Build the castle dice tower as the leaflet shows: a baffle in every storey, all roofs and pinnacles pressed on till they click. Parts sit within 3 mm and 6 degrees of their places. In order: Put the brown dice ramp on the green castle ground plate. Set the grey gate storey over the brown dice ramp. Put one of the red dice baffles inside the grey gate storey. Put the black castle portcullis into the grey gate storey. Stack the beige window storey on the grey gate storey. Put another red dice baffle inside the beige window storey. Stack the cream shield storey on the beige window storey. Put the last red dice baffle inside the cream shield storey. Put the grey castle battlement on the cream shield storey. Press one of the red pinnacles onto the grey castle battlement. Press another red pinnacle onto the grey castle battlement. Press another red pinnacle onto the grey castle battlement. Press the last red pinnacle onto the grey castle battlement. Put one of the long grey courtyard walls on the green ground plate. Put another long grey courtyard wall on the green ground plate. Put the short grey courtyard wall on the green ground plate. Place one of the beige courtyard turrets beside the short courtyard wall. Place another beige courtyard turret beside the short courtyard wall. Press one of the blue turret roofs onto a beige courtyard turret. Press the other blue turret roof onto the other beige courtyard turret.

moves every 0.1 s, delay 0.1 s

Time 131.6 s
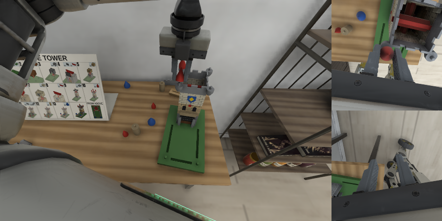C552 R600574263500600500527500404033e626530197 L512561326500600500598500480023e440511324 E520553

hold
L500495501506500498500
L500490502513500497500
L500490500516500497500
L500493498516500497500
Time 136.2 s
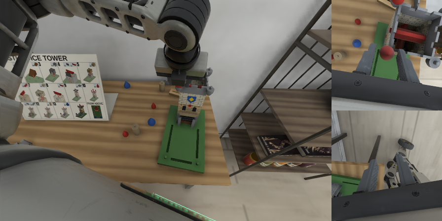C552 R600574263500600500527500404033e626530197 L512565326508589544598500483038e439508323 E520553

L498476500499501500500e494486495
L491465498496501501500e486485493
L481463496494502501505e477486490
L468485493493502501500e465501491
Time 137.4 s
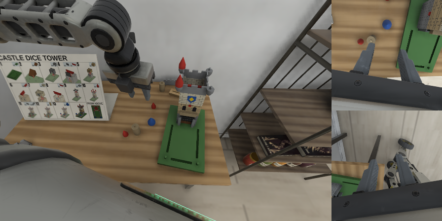C552 R600574263500600500527500404033e626530197 L478576319505598520597500475043e403519310 E520553

L469545493492503502500
L470545494493502502500
L470546494493502503500e485510484
L472546494493502503500
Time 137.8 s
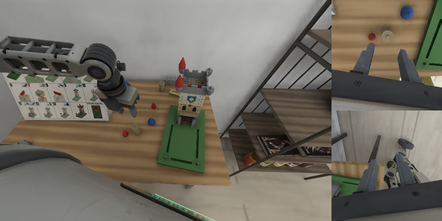C552 R600574263500600500527500404033e626530197 L465596317503600508596499471043e393528301 E520553

L476545495495502502500
L485539497
L494530499499500500500
L499516500
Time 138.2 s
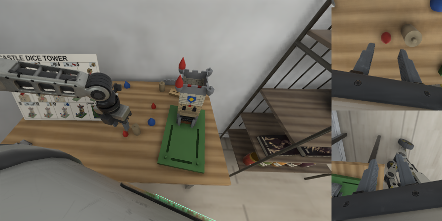C552 R600574263500600500527500404033e626530197 L455615314500600500595500468043e390532297 E520553

L500505500
hold
hold
L500510500
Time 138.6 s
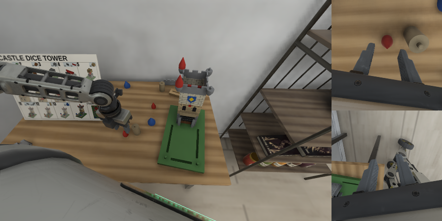C552 R600574263500600500527500404033e626530197 L454619314500600500595500468043e391533298 E520553

L500521500501500500500
L500526500
L500524500
L500514500e506503506
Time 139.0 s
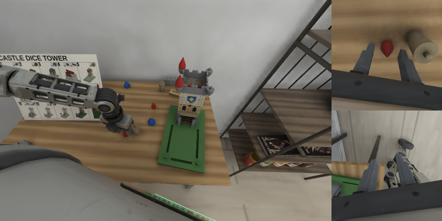C552 R600574263500600500527500404033e626530197 L454628314500600500595500468043e393536300 E520553

L500504500
hold
L500500500500500500460
L500500500500500500460
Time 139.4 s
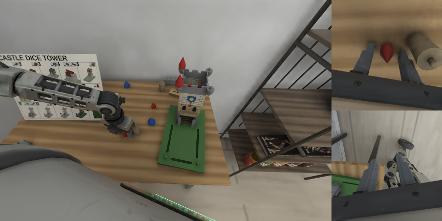C552 R600574263500600500527500404033e626530197 L454630314500600501595500468043e395536302 E520553

L500500500500500500471
hold
L500498500
L500487500
L501474500
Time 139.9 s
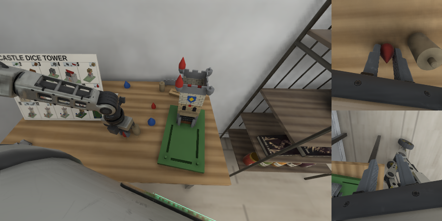C552 R600574263500600500527500404033e626530197 L454630314500600501595500468024e395536302 E520553

L504461498
L509453497
L518451495499501500500
L526454492499502500500
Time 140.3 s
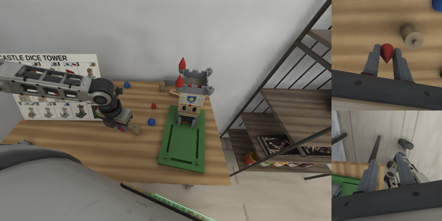C552 R600574263500600500527500404033e626530197 L457614314500600501595500468024e391532298 E520553

L533457492500502501500e521486525
L538460493500502501500e529483530
L541462494499502500500e535482531
L542464495499502500500
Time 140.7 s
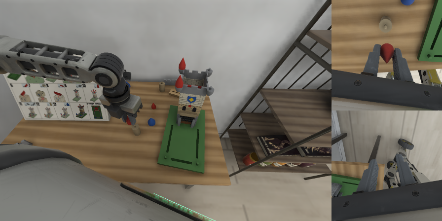C552 R600575263500600500527500404033e626530197 L470595311500600501594500466024e399527307 E520553

L543466497500502500500
L545467499500502500500
L546468502500502500500
L546470503500502499500
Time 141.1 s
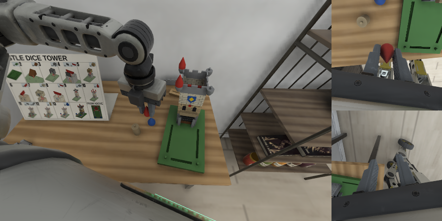C552 R600574263500600500527500404033e626530197 L489580309499600500593501463024e418519319 E520553

L546471505500502499500e544482510
L547472508e546481506
L548474511500502500500
L548477513500502500500
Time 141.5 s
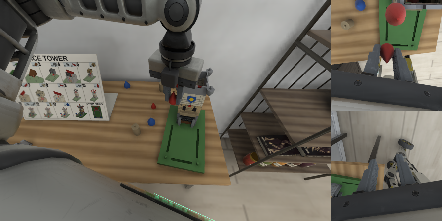C552 R600574263500600500527500404033e626530197 L509567311500600500592500461024e438511324 E520553

L548481517500502499500
L546487519500502499500
L535499516
L522510511
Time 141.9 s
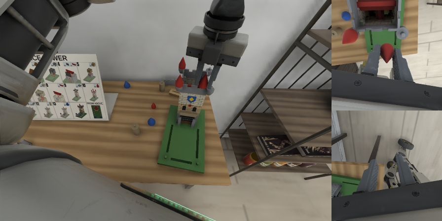C552 R600574263500600500527500404033e626530197 L530558318500600499591500458024e458508323 E520553

L509510507
L502504503
hold
hold
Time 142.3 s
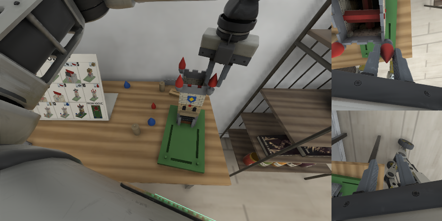C552 R600574263500600500527500404033e626530197 L535561321500600500590500457024e463509323 E520553

L500502500501500500500
L500505499
L500506499
L500507500
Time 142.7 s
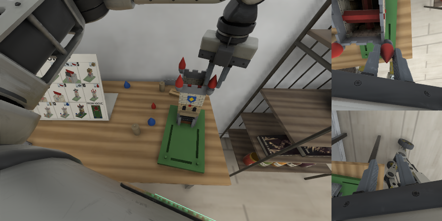C552 R600574263500600500527500404033e626530197 L535562321500600501591500457024e463510323 E520553

L500508500
L500507500
L500504500
L500503500
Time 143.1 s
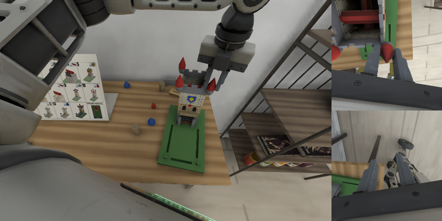C552 R600574263500600500527500404033e626530197 L536565321500600501591500457024e463511323 E520553

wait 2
L500506501
L499508501e500500500
L499510501
L498512502
